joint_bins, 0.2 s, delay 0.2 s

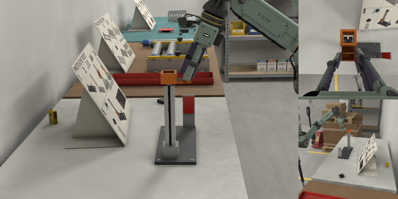R joints -70 104 52 97 75 101 -16, 710 120 261, 38 -14 -91, -35 -94 0, 39. Torso joints 596. Base. Camera 1157 1351 583, -25 -92 -29, -96 27 -4

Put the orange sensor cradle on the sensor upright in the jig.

125 122 132 136 132 124 126 57 128 128 128 128
